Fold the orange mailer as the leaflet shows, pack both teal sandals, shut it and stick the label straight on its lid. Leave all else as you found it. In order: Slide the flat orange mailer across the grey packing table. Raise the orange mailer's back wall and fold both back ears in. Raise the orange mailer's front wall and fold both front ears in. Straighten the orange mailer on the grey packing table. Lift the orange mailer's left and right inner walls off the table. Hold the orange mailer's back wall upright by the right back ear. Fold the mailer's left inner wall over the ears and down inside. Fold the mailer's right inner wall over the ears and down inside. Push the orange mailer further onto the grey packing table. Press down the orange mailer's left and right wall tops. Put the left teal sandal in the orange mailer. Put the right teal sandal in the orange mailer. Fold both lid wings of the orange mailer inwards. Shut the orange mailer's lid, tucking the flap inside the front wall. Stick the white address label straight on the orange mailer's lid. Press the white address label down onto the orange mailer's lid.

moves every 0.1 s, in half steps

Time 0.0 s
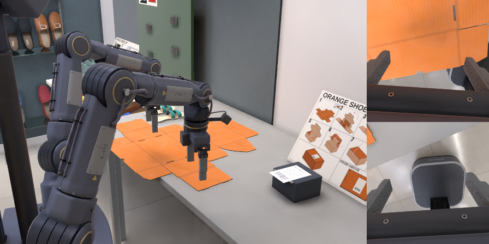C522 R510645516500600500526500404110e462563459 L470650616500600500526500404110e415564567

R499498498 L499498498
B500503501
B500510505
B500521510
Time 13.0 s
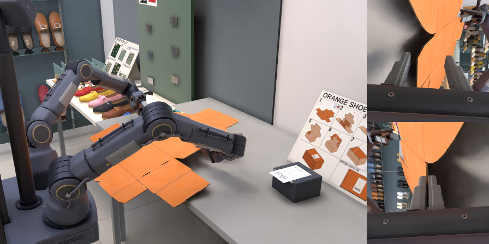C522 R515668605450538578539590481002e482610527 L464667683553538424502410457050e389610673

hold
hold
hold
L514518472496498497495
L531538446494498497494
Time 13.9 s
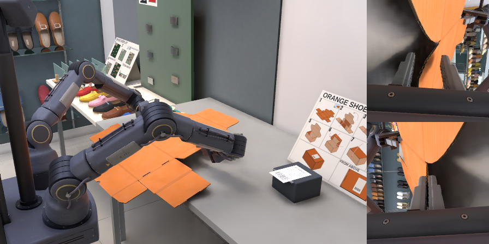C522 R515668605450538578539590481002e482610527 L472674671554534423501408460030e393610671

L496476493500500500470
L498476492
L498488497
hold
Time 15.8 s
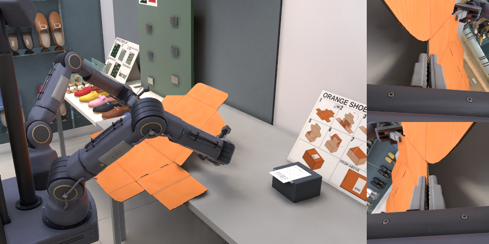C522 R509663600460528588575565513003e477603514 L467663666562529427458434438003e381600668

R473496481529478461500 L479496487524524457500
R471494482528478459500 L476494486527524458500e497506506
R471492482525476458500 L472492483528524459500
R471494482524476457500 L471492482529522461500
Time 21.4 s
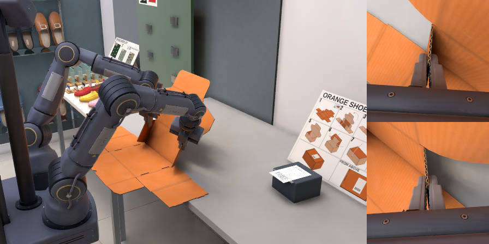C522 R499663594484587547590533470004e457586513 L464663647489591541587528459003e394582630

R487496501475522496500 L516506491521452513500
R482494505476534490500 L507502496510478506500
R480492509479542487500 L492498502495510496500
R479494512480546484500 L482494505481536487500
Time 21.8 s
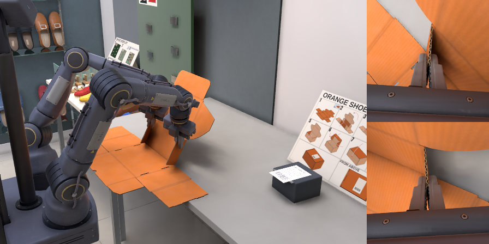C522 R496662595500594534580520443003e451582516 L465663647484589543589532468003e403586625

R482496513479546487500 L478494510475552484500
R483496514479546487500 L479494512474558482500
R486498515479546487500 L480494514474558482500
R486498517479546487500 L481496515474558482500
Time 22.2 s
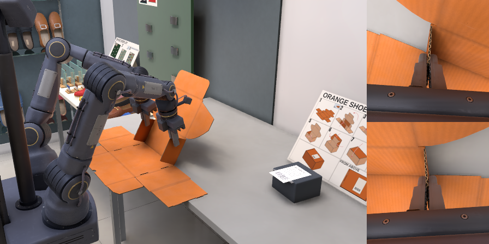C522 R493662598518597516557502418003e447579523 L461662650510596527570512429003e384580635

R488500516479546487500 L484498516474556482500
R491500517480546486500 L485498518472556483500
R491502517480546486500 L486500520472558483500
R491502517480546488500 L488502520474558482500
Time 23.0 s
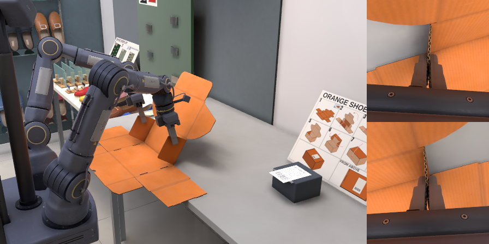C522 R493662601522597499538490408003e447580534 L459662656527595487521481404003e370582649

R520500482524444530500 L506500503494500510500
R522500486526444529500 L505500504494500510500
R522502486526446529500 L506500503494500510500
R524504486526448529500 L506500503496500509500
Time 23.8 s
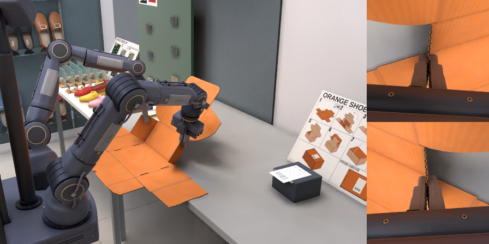C522 R500663597482594529579531448003e460587523 L461663657516597480524477406003e378585652

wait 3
L498500501
hold
hold
R499498498500500500533 L498498501500500500533
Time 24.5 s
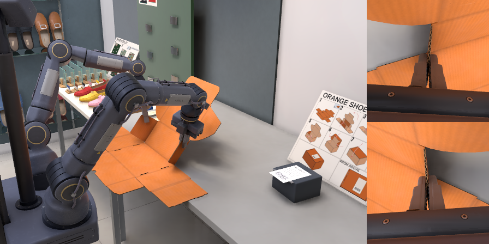C522 R500663597482594529579531447003e460587523 L461663657516597480524477406003e378585652

hold
hold
hold
hold
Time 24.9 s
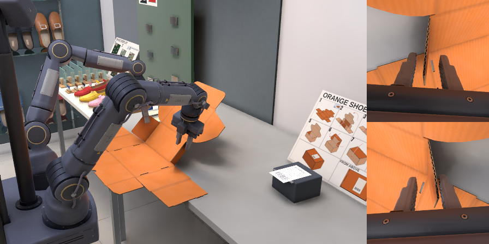C522 R500663597482594529579531447036e460587523 L461663658516597480524477406036e378586652

hold
R499498498500500500503 L497498499500500500503
R502472487 L490470503499498498500
R507428471503500501503 L477426513496498497503
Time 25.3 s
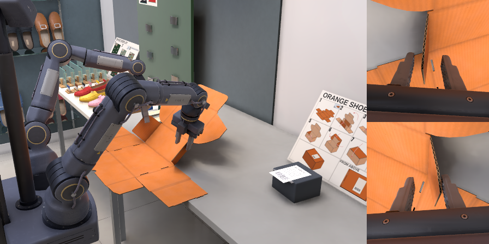C522 R500663597482594528579531447039e460587522 L461662658516597480524477406039e377585651

R487424448512506509500 L448424506486496492500
R456464426522512520500 L416464490472490483500
R434502415531516526500 L395502476463486479500
R427516415535518529504 L390518472459486477504
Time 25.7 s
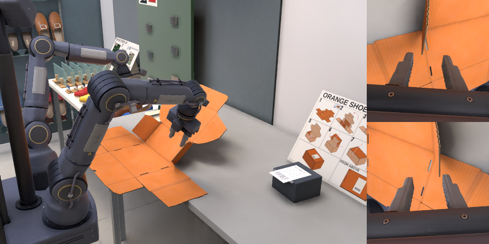C522 R493652582474586543571547448042e449581509 L445652657527590465527458413042e359580648

R424522414536518531500 L389524473457486476500
R426524418533518530500 L392524476458486478500
R425524416533518530500 L391524474458486478500
R428522417535516529503 L393524473459486477503
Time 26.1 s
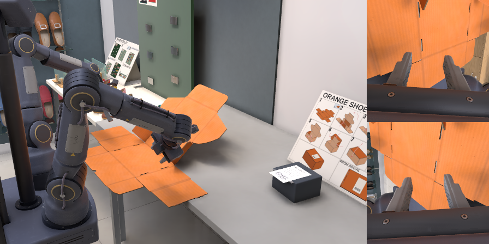C522 R477657565466565567551573455046e435578501 L422657652546569444525430434046e345577639

R427528419535516529500 L395532472458486478500
R427538427536518531500 L402540468457486476500
R424554439534518531500 L414554461457486476500
R426568454533516530500 L428566453458488478500
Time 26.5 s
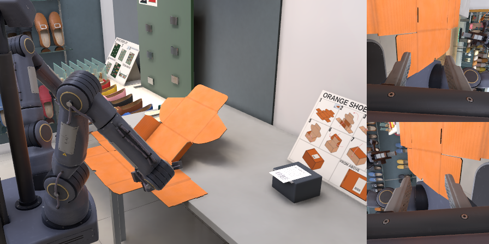C522 R461665549466537586528592471049e437579498 L401665645563540433517409461049e344579643

R429580467533516530500 L439578449458488478500
R432586474532514528500 L447586447460488479500e495604645
R449564483523510521500 L463564459471492484500
R473530492 L481530479
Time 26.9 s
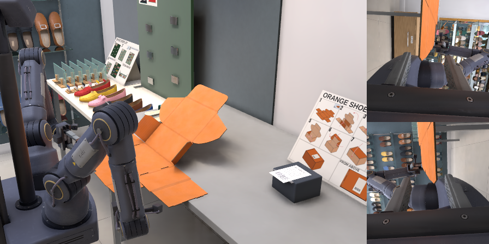C522 R448681544472510595508599492049e459597487 L391681636573511433504401489049e344597669

R492506498501500502500 L494506494
hold
hold
L500500500500500500500
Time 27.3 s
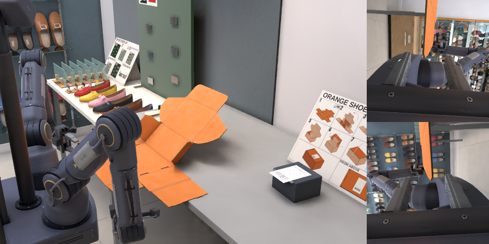C522 R447682544472510595507599492049e460598486 L390682635573510432504401490049e344598670

R496500505500498500490 L503500494500500500490
R483502528498500501500 L517502470498500501500
R471504551498500501481 L533502449498500501481
R472504557 L542504449
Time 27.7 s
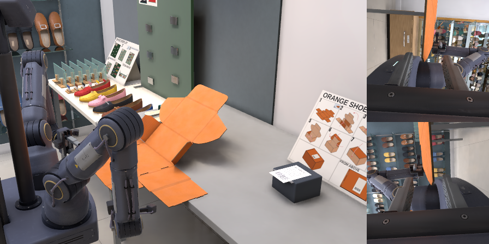C522 R444683550471510595506599492042e462599487 L394683629573510432505401491044e345599671

R479504548 L540504457
R489502529 L523502476
L507500492499500503500
hold
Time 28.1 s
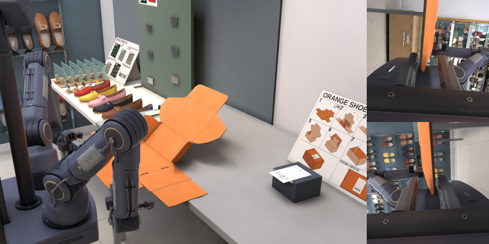C522 R441683557471510595506599491030e464600488 L400683624573510432506401491030e347600673

R499500498500500500470 L498500501500500500470
hold
hold
hold
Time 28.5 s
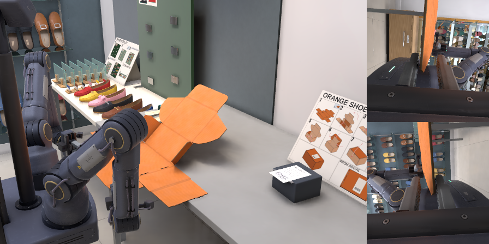C522 R442683557471510595506599491015e464601488 L400683624573510432505401491019e347600673

hold
hold
hold
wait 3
R501482502490502519500 L503482501488498516500
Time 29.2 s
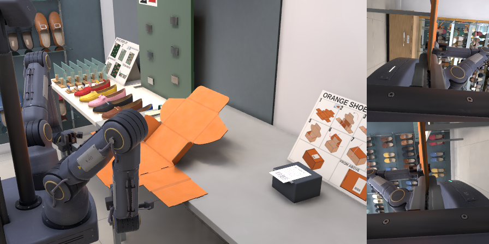C522 R442683557471510595506599491002e464601488 L400683624573510432505401491002e347600673

R505468504481504536500 L505468504475496533500
R508462507476508543500 L508462507470492540500
R514464508476510543500 L512464509470490540500
R518464511476512543500 L516464512472488541500
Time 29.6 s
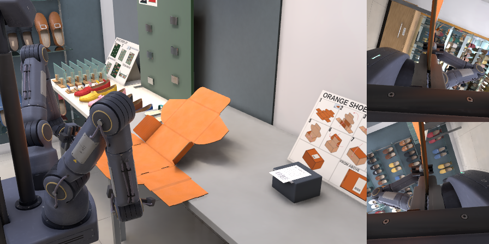C522 R443677558469515594481596479002e455589494 L401677625571515431528404508002e349590662

R519468513473512542500 L519466513473488542500
R521468513472512543500 L520468514472488543500
R521472513471512542500 L522472515472486543500
R525474516471512542500 L526474518474486544500
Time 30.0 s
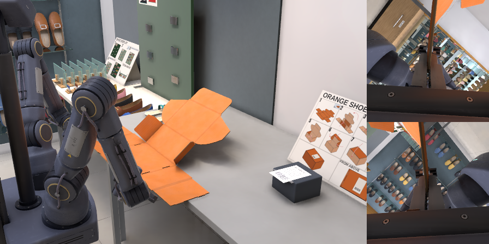C522 R447669561468523592449577463002e443582499 L405669628568522431556423530002e348582650

R526476518471512542500 L527476519475488546500
R528480517470510540500 L527480519477490545500
R529482518467510539500 L527482519477490545500
R531484519466508537500 L530484520478492547500
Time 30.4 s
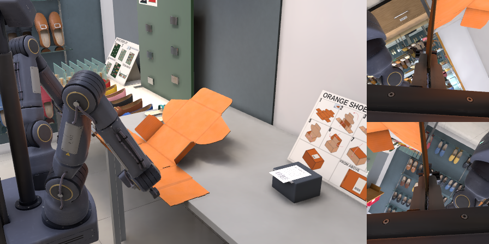C522 R453665564465530589429553454002e437579500 L411665631564530429573447544002e347579644

R530486517466506537500 L529488518481494548500
R531490519466504537500 L530492520482496549500
R531494519466504537500 L530496520481496548500
R532498521464504538500 L531500522481498548500
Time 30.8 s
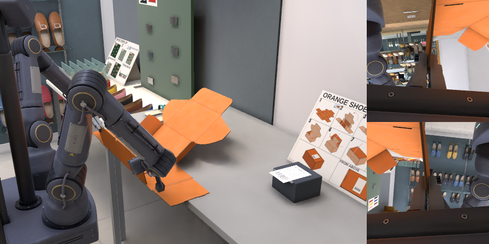C522 R460662568455539581416514447002e440579502 L418662636553539424584486552002e350580646

R531502519465502536500 L530504520481498548500
R529504518465500536500 L529508518481500548500
R529508518465500536500 L529510518481500548500
R529512518464500538500 L527514519482502549500
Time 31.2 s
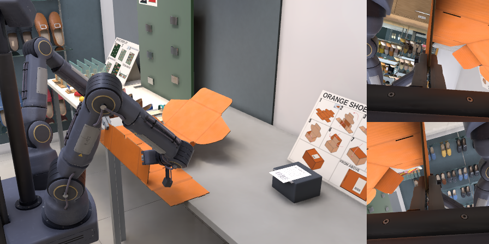C522 R466663572445542572417482447002e450583506 L424662640541541419584518551002e358583653

R529514518466498537500 L526518518482502549500
R526518518466498537500 L523522517481504548500
R525520516466496537500e560538533 L522524515481504548500
R521524513466494537500 L521526513481504548500
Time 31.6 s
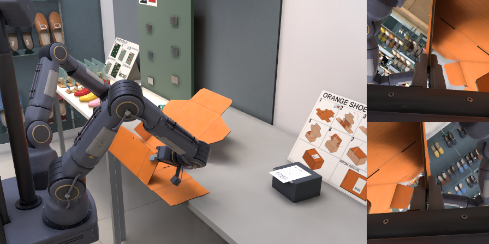C522 R473666576431538561430443456002e464590513 L431666644524538411570556543002e371590661

R518524511469494534500 L519526513481506543500
R508516507480496521500 L509518508489504529500
R500504500492496502514 L498506501500506509514
R490496490495486480504 L487498493520516495504
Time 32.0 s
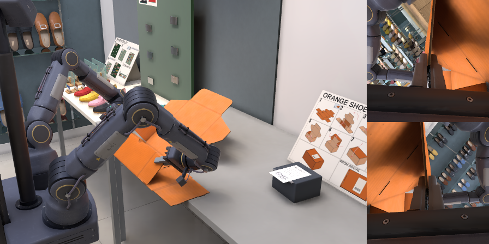C522 R476669578424534555442427464002e471596518 L434669646516534407558573537002e379596665

R484494484493476463500 L478496489536526491500
R481492479491472455500 L473490488545528491500
R481490479490472453500 L474492490547526490500
R482490480488476450500 L475494493549524489500
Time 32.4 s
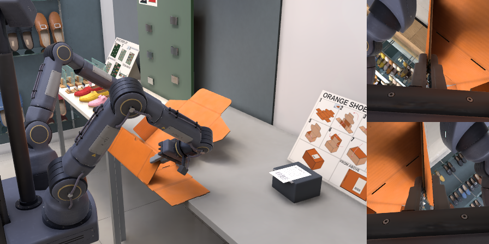C522 R473668575428555542431441458012e461587517 L430668644505555417568559543003e374587656

R484494479489480451500 L475496493548520491500
R484494479489480451500 L475496493550518490500
R486496478486482451500 L475496493552516491500
R486496478486488451500 L476498495551512492500
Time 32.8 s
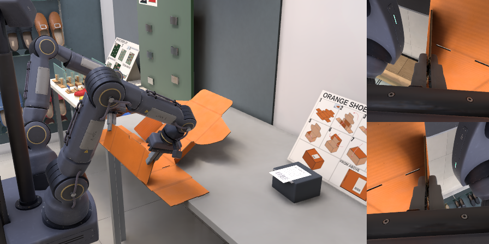C522 R470667570450584524420467450003e446579513 L424667643499584445580533550003e363579645

R486496478486490451500 L476498495551510492500
R488498479486492451500 L476498495551508492500
R488498479485494449500 L476498495553506493500
R487500477483498450500 L475500493552502494500
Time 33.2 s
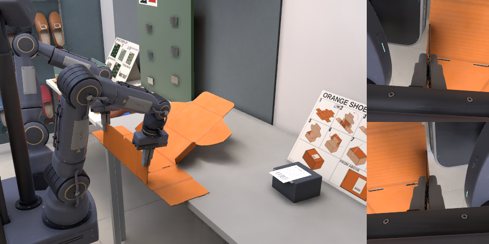C522 R467666566484598511415492447003e432576504 L420666642503598480585508553003e349576637

R486500480485500453500 L478500494549500493500
R490500487490500469500 L485500497532500496500
hold
hold
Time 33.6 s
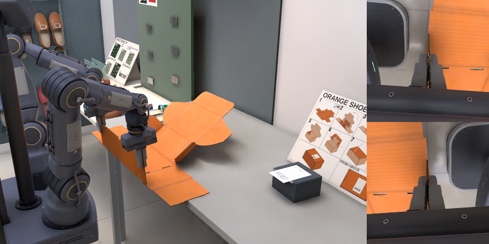C522 R465667563506600504415507447003e426576499 L417666641506600504585493553003e342576634

hold
hold
R513498511499466498500 L515498506503534501500
R526496522496432497500 L529496511504568503500
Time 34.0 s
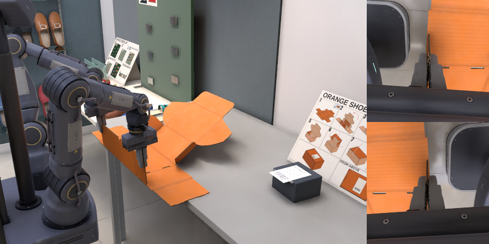C522 R466666564506600504421507439003e427576500 L418666642506600504589493544003e343576634

R529496532495420498500 L537498509505582504500
R523496537496418497500 L539498503505584504500
R516496541497416499500 L539496496504584503500
R511494544496416500500 L539496492504586503500
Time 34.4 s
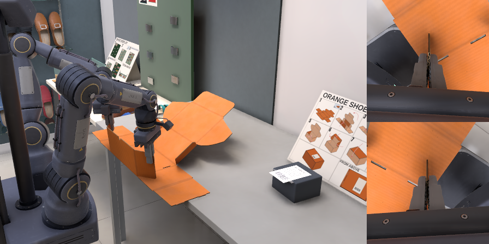C522 R472666572505600504469505405003e434576507 L426666643506600503599495485003e351576637

R504494544497416502500 L535498485505584502500
R498496545497416502500 L533500481505584502500
R491496544495418503500 L529498474505584502500
R485496543494418501500 L525498472505582504500
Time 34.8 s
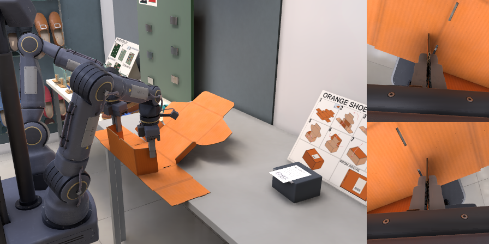C522 R472665581501600502530501404003e441577515 L433665639506600504571498430003e358576638

R479496540494418501500 L521500468505582504500
R471496539492418502500 L517500465505584502500
R466496533491420500500 L511502462505582502500
R461496529493418499500 L504502463504576503500
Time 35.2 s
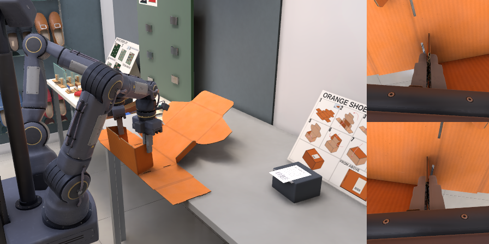C522 R467665590501600496578497438003e445578522 L437665632506600504519503402003e362576639

R455496523491416500500 L501500474504550503500
R456496516491422500500 L501500493501514502500
R458498510491430500500 L497500511497474499500
R464498504493442499500 L496500525496444497500
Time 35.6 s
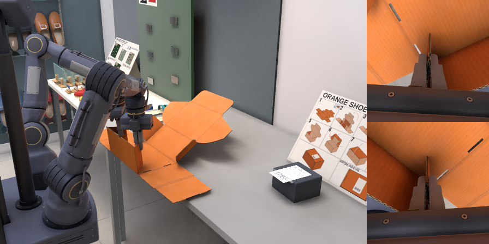C522 R459664593505599491599494491003e447579526 L438665630506600503503503400004e363577639

R463498500495446498500 L492500530496430497500
R469500497496450497500 L489500529496428497500
R480498497499470498500 L484500529498428497500
R493498499500494500500 L482500526498432497500
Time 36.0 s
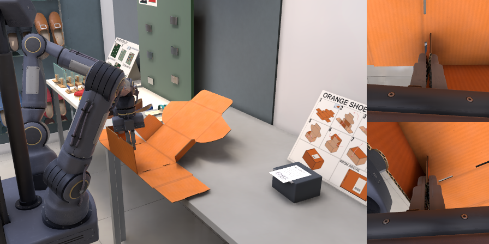C522 R453665593510599490596493525003e446578526 L436665637506600503550500414004e360576639

R514496501502528503500e510506501 L485500518499448498500
R531496503505558504500e513506502 L492500509499470498500
R540494498509574500500e503502494 L490498503502480495500
R536492491511576496500 L488496500504482491500
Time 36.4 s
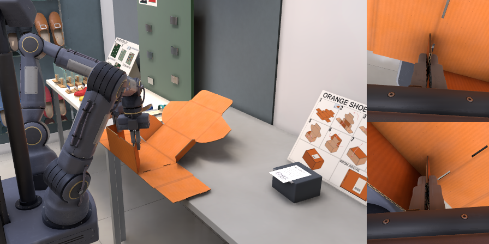C522 R457664594506599490600494500003e447579526 L434665640506600503570498429004e357576638

R532490484513576495500 L486496499506482490500
R532490480514574497500 L487496501506484490500
R528490473516572496500 L487496501506484490500
R525490467517572497500 L487496498506484490500
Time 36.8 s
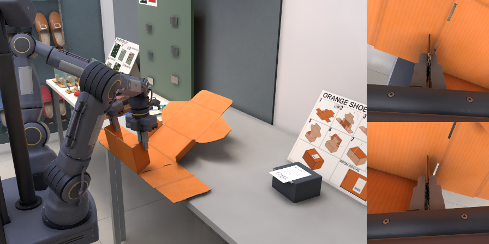C522 R465663589506600498581494441003e443578519 L431664640514599508579494439003e350576636

R521490463518570499500 L486496499505484488500
R518492462518566499500 L486498499505486488500
R509494475511542499500 L491498500503492494500
hold
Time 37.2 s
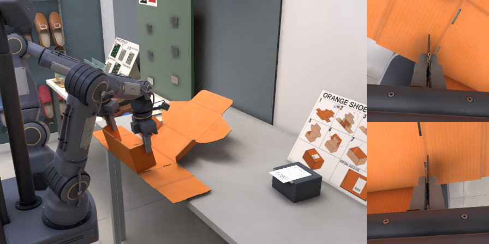C522 R469661583508599506548501412003e437576511 L428664640521597513583489446003e344576635

hold
R500498500
R500498500502498499533 L497500499500500500533
hold
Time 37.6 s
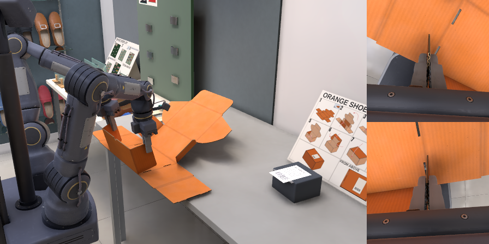C522 R469661583508599506547502412003e437576511 L428664640521597512583489446003e344576635

R497498499500500500500
hold
hold
R499500498
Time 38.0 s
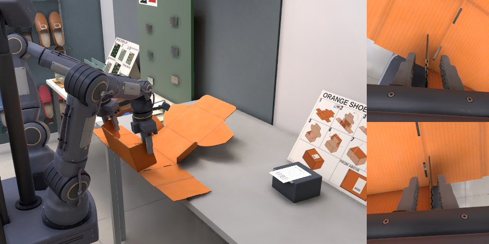C522 R469661583508599506547502412034e437576511 L428664640521597513583489446036e344576635

hold
hold
R498490497502500499507 L496492497500500500507
R496452484505500502500 L483454498498500497500
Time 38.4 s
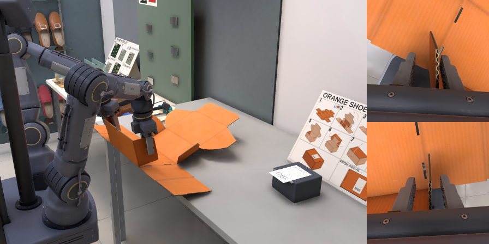C522 R469661583508599506547502412036e436576510 L428664640520597512583489446036e344576635

R496418468515502506500 L466418501492500491508
R501440437531506510500 L446438521482502476500
R513492413546508516500 L436486545472504463500
R518518398553510521500 L431510562467506457500
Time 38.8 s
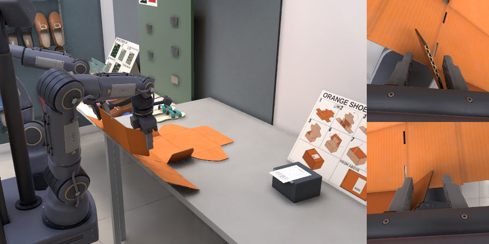C522 R470651570502596527543524413043e420577495 L418653645536593500579469447044e323580627

R519520400555510520500 L434512562467506457500
R519520404551508517500 L438514560469504458500
R520518409548508516500 L438512558471504461500
R518518421543506515500 L446512551476504465500
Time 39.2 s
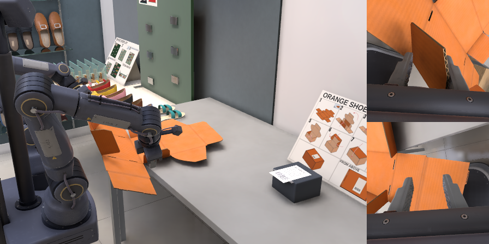C522 R474655550493579561532560427043e410578492 L405656657562575478563435457044e312585623

R517518433537506513500 L454514544478504469500
R517518440533506514500 L461516540480504472500e526492538
R519518448532504512500 L467516539482502476500e527496549
R519522460528504509500 L474520535486502478500e500518557
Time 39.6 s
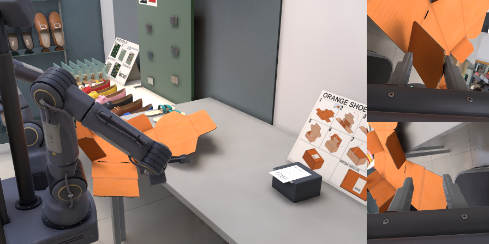C522 R477658537490558580522580445043e423576498 L397659666575556465546417467044e315585631

R519526469525504507500 L481524531486502480500e465548564
R517526472523504508500 L483528530485502481500e442572565
R522532469526504510500e612538515 L484532532481502479500e435590569
R532550471535506513500e635570491 L488548539478502473500
